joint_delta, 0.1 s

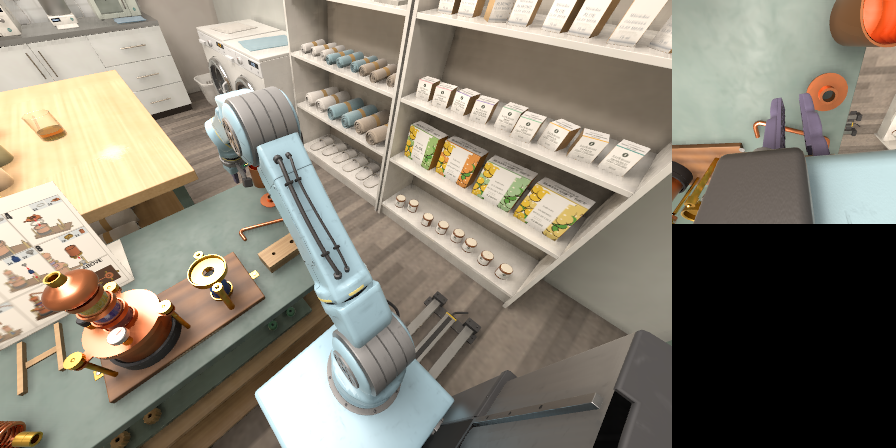R joints 4 42 -1 80 -10 50 -28, 705 -45 124, 27 0 -96, 14 -99 4, 16. Torso joints 418. Base. Camera 0 134 643, 51 -43 -75, -65 -76 0

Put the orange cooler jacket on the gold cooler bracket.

R528557499396508529495500
